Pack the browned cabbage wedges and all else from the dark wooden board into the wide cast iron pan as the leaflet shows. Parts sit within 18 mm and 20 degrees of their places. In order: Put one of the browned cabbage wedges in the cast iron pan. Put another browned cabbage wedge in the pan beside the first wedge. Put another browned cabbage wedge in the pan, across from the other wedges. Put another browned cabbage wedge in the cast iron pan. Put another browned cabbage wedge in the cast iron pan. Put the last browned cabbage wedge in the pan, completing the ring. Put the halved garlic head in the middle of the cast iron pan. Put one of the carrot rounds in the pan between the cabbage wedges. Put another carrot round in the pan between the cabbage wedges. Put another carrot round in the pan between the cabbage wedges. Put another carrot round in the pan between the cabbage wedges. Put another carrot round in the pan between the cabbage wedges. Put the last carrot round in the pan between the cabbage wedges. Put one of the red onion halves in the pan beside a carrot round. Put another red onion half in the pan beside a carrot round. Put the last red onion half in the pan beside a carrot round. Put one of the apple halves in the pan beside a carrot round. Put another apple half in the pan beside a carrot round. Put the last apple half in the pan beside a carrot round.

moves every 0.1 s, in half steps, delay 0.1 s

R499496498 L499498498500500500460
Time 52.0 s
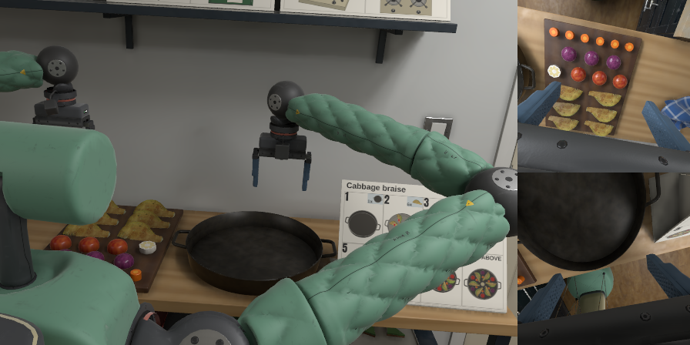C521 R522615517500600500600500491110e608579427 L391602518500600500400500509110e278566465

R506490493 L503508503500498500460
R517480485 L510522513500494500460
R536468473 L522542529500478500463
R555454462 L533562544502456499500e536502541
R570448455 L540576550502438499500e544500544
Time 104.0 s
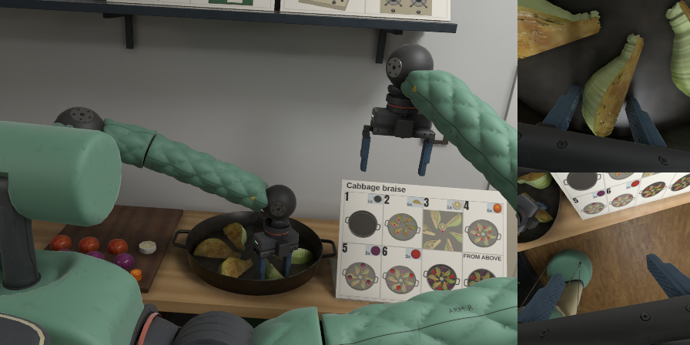C521 R578588481500600500600500491110e622590378 L521679514500600500589500545061e401583510

L497478499
L495454498
L481428502
L461418507500502500500e471464494
L429436513500508500500
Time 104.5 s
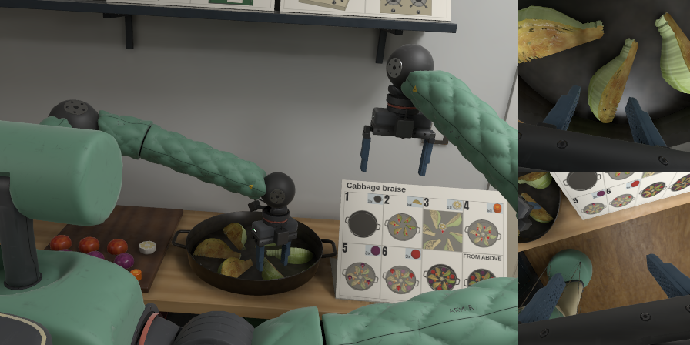C521 R578588481500600500600500491110e622590378 L517666515500600500589500545062e395576509

L405464517500516500500
L390486524500522500500
L390494524500524500500
L388498525500524500500
L389498522500524500500
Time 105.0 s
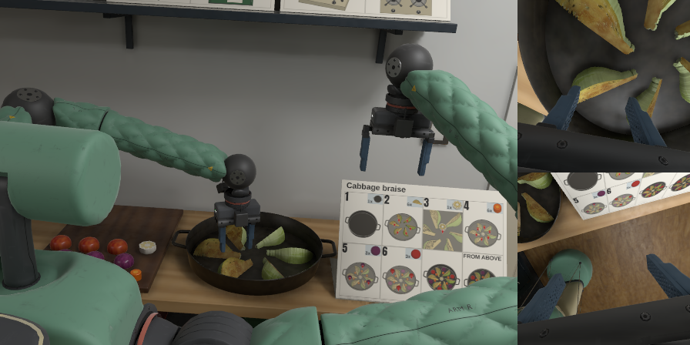C521 R578588481500600500600500491110e623590378 L490662522501600500596499527062e367574511

L389498522498524501500
L389496522498524501500e409514493
L389496522501524502500
L389496522501524502500
L390498524500524500500
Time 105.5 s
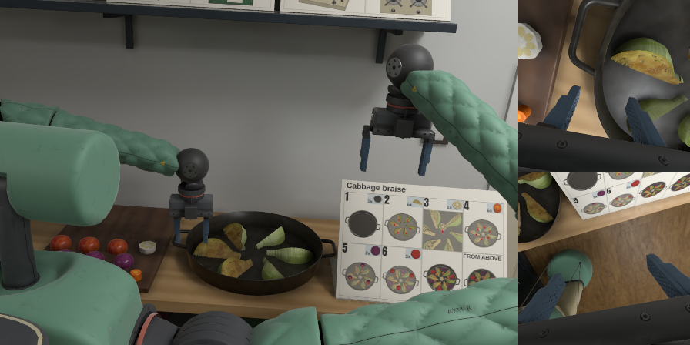C521 R578588481500600500600500491110e623590378 L460662528500600500600500504062e338577507

L390502524500524500500
L397508521500518500500e423522480
L407516518500512500500e436520481
L440522512e463522491
L469524503
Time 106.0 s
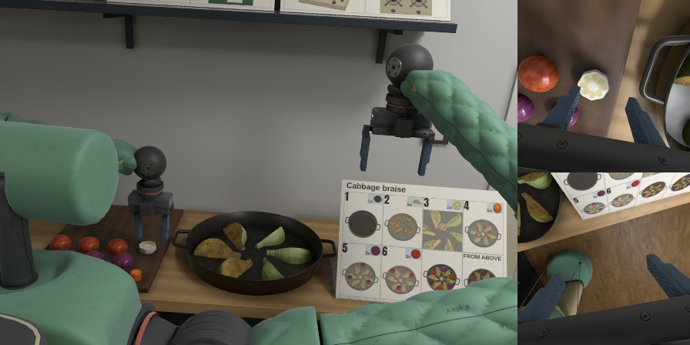C521 R577588481500600500600500491110e623591378 L435666534501600500599499490062e316582501

L489514501
L497504499501500502500
hold
hold
L495512498500500500495
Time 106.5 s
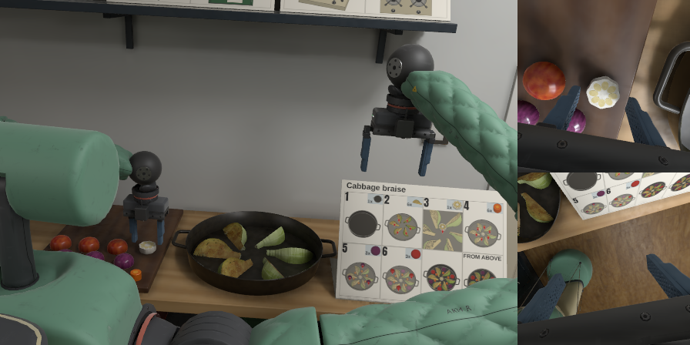C521 R578588481500600500600500491110e623590378 L434668534500600500599500490062e315583501

L494528496
L497532497
L499522498
L499510498
L498502496
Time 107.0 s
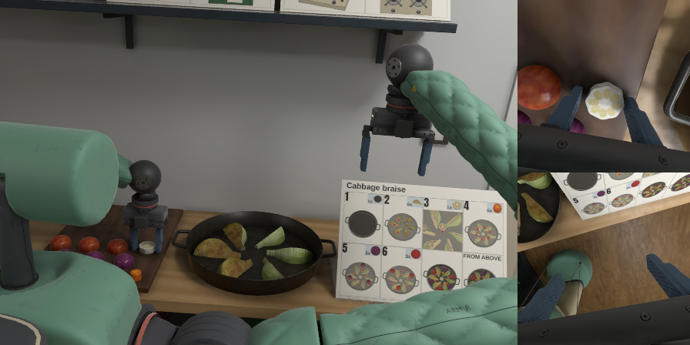C521 R578588481500600500600500491110e623590378 L434675534500600500599500490057e315586502

hold
hold
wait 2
L497496499500500500480
hold
hold
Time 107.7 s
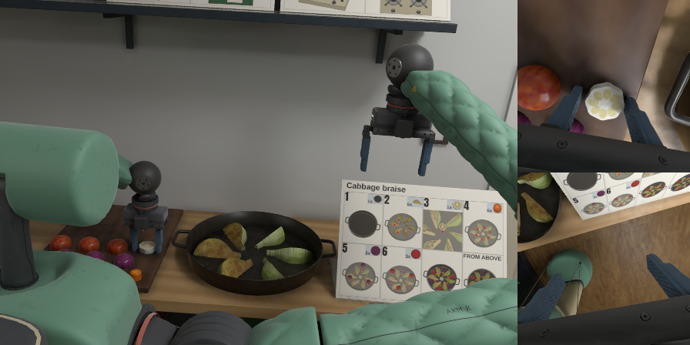C521 R578588481500600500600500491110e623590378 L434675534500600500599500490053e315586502

hold
hold
hold
hold
L499498498500500500490
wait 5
L497478497
L502458499
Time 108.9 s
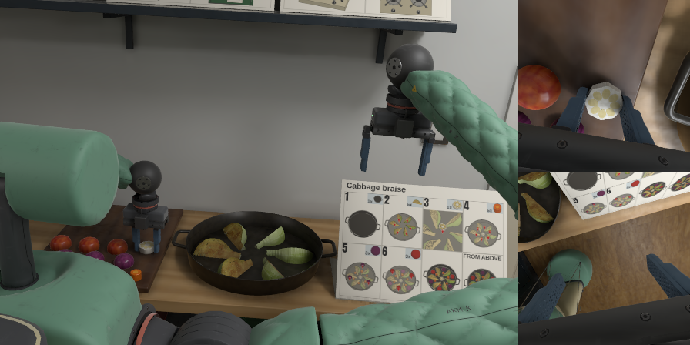C521 R578588481500600500600500491110e623590378 L434674534500600500599500490043e315586502

L527442501
L558440502e558474517
L584458505500504500500e586480529
L601478509500506500500e600496536
L603494510500506500500e606504535
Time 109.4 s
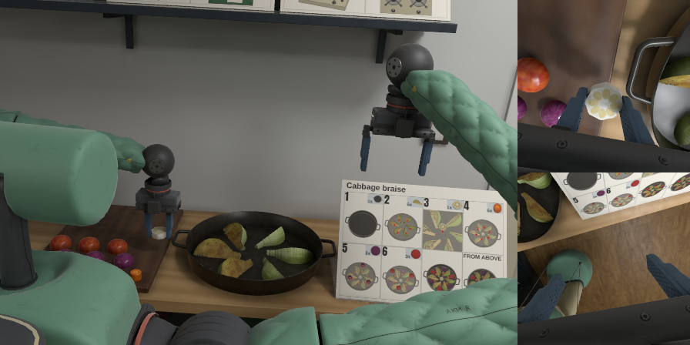C521 R578588481500600500600500491110e623590378 L448662535500600500599500488043e331580506

L603498508501506497500
L605496509501506497500
L604496507502506499500
L606496506502508499500
L607498508502508499500
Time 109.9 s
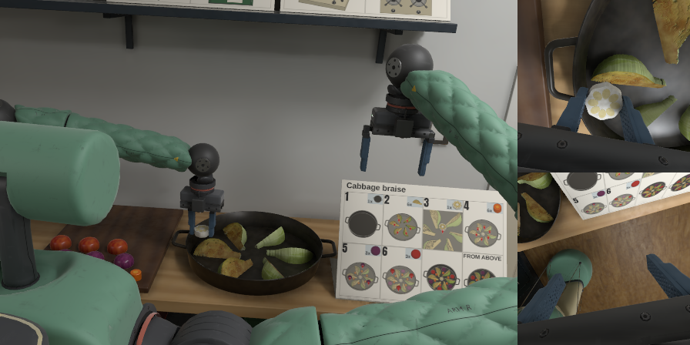C521 R578588481500600500600500491110e623590378 L477662538500600500598500482043e358581513

L605500509500506500500e615520511
L603504508499506498500e615522507
L591522507501504497500
L569542506
L537554503
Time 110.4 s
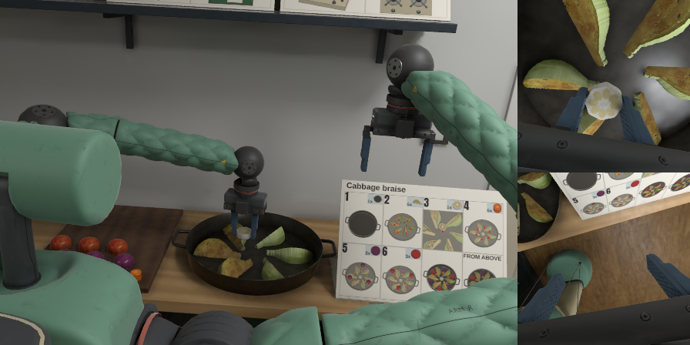C521 R578589481500600500600500491110e623590378 L505666540500600499597500477043e384587514

L509554500
L497544499
L497526499
L498512496
hold
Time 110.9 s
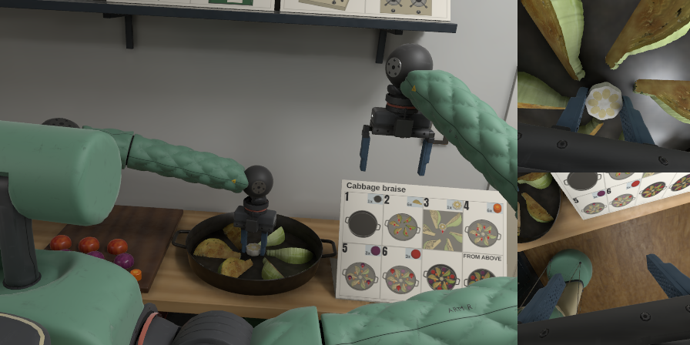C521 R577588481500600500600500491110e623590378 L508678541500600500597500477043e386592515

L497498499500502500500
L497498499
hold
L497498499500500500510
L497498499500500500508
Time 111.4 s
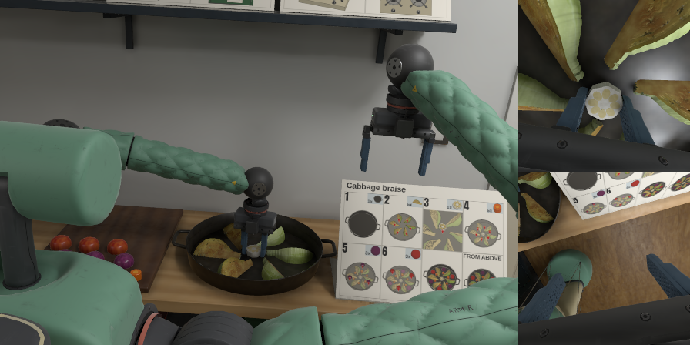C521 R578588481500600500600500491110e623590378 L508678541500600500597500476043e386593516

hold
hold
L498492496
L498476496
L495458498
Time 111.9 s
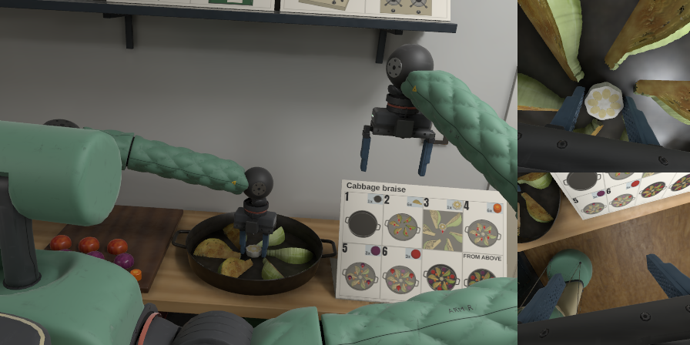C521 R578588481500600500600500491110e623590378 L508676541500600500597500476051e386592515

L482436490
L466424483
L439438468500504500500
L416466455500510500500
L407488450500514500500
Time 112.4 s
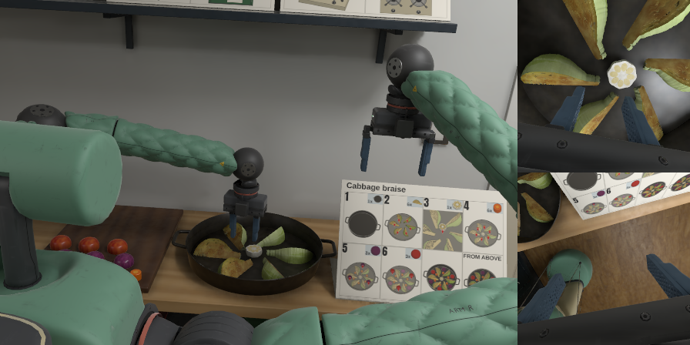C521 R578588481500600500600500491110e623590378 L496662534500600500596500473051e372583514

L404496449500514500500e421492495
L404498449498516501500e422492492
L403498448498516501500e419498491
L403498448498516501500
L406498449500516500500
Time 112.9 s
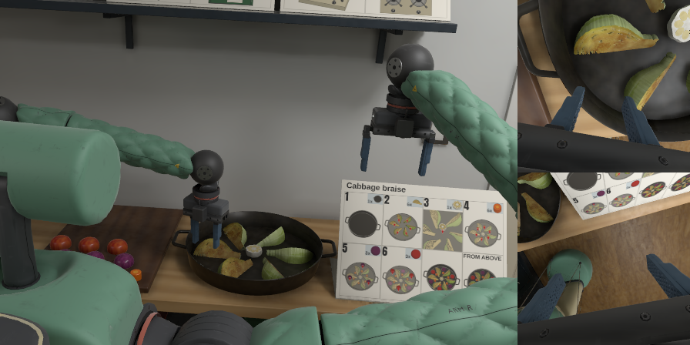C521 R578588481500600500600500491110e623590378 L470662521500600500591500459051e347579510

L403500448500516500500
L404500449498516501500
L404500449499516503500e418504476
L406502449499516503500e421504472
L415510453498512501500e427514474
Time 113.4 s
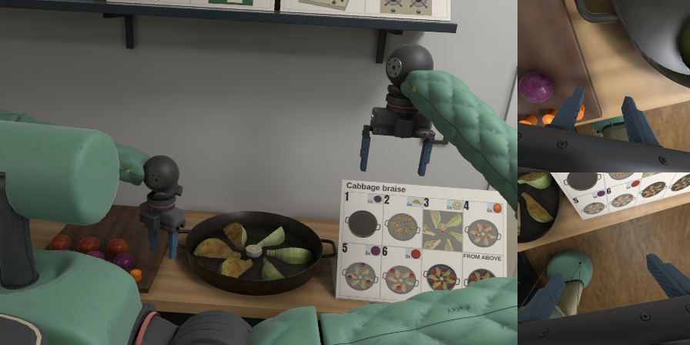C521 R578588481500600500600500491110e623590378 L445662507500600500584500446051e321579503

L424520460500508500500e437520478
L451524474
L476524487498500501500
L493516494
hold
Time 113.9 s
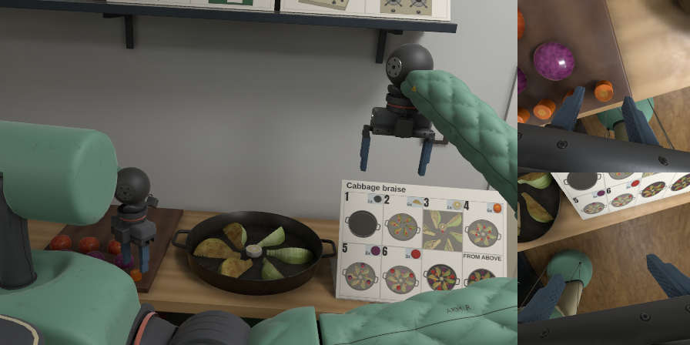C521 R578588481500600500600500491110e623590378 L434668502500600500582500443051e311583499

hold
L497496497
hold
hold
L497514499500500500487
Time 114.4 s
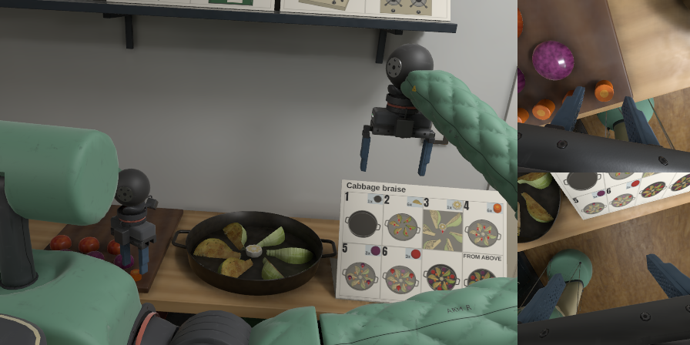C521 R577588481500600500600500491110e623590378 L434668501500600500582500443051e311583499

L497528499
L497530497
L498522496
L498512496
hold
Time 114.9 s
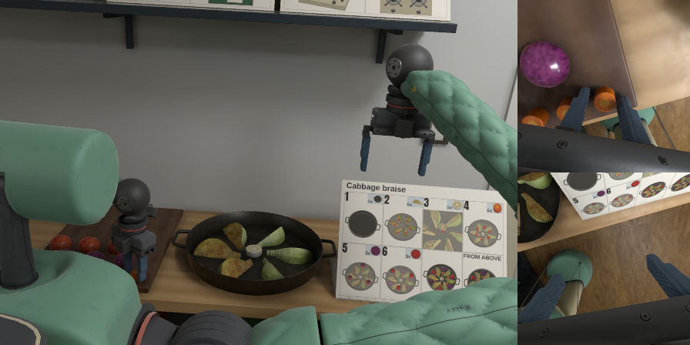C521 R578588481500600500600500491110e623590378 L433675501500600500582500443038e312587501

hold
L499498498502500499480
hold
L497498499500500500500
hold
hold
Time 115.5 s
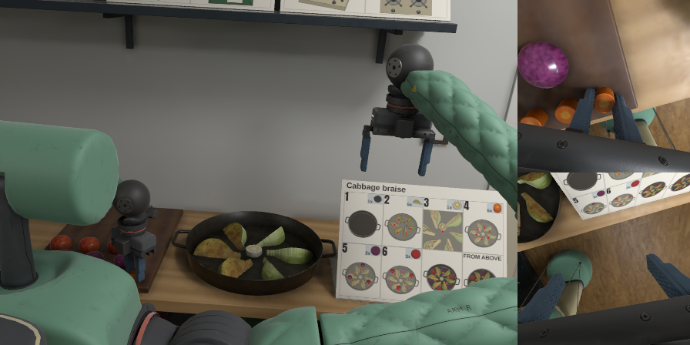C521 R578588481500600500600500491110e623590378 L433675501500600500582500443025e312587501

hold
L499478498500500500490
L503458501e507480497
L523442512e525470502
L549440526500496500500e551472514
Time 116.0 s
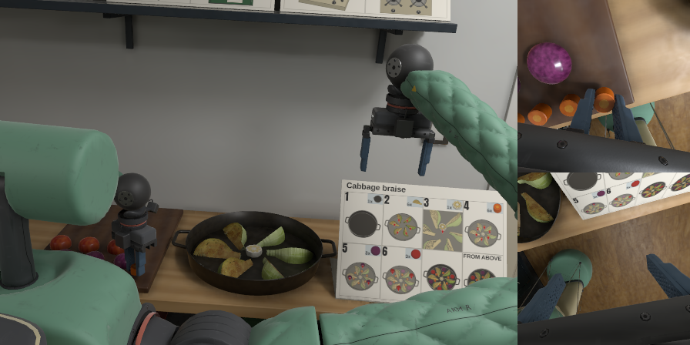C521 R577588481500600500600500491110e623590378 L436668503500600500582500443024e313582500

L575456538500486500500e577482529
L587480546500476500500e594494536
L591494550500470500500e600496536
L591496550502466499500
L591496550501466497500
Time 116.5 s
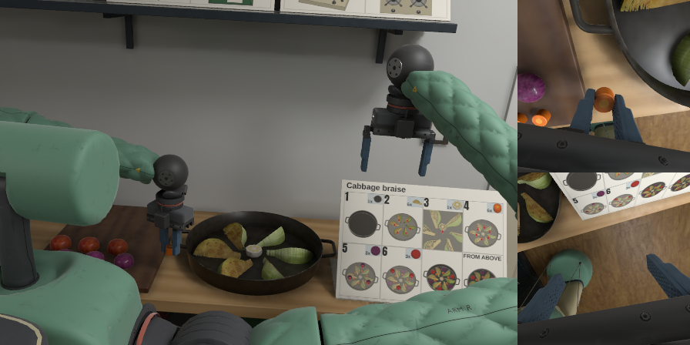C521 R578589481500600500600500491110e623590378 L459662515499600499593501463024e336578507

L593498550501466497500
L593500550502466499500
L590506547502468499500
L578526541502478499500e593522517
L562546533502488499500
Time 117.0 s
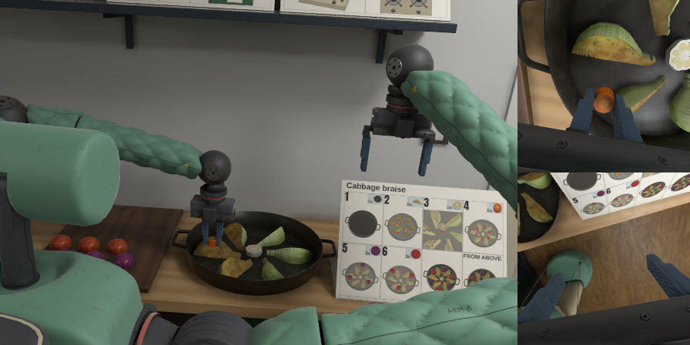C521 R578589481500600500600500491110e623590378 L484665529499600499600501490024e362580513

L531554519
L507556506
L497544499
L497526497
L497512497
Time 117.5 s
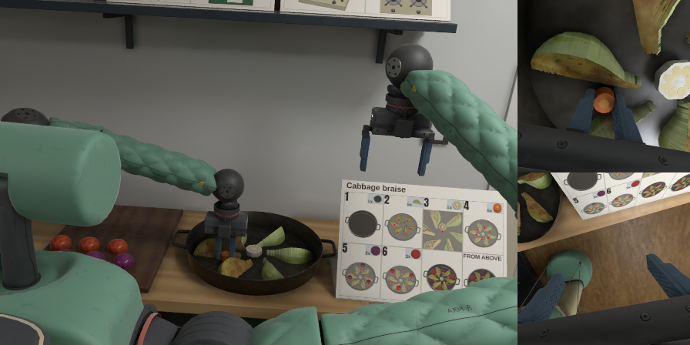C521 R577588481500600500600500491110e622590378 L488678531500600500600500492024e367587515

hold
hold
hold
L499500498500500500510
L499500498500500500507
hold
